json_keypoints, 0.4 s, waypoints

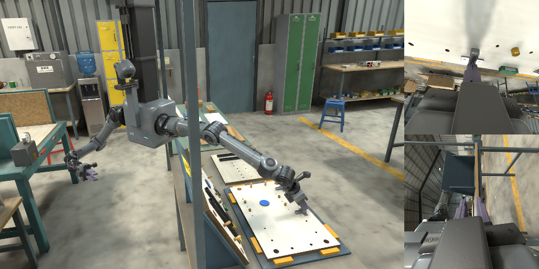R 380 -84 45, 0 100 0, 20 0 -98, 24. L 11 988 56, -40 35 -85, -67 -75 1, 0. Base. Camera 1062 1237 821, -73 -57 -37, -60 80 -4
{"right": {"points": [380.5, -203.8, 45.2, 375.8, -83.8, 66.1, 384.6, -83.9, 23.4]}, "left": {"points": [58.6, 946.1, 157.3, 3.9, 980.2, 55.6, 17.3, 995.2, 55.4]}, "base": [0.0, 0.0, 0.000]}

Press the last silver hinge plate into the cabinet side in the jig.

{"right": {"points": [380.1, -204.8, 44.7, 375.4, -84.7, 65.5, 384.2, -84.9, 22.8]}, "left": {"points": [54.1, 942.3, 139.4, -2.1, 971.2, 36.7, 14.4, 990.0, 36.0]}, "base": [0.0, 0.3, 0.000]}
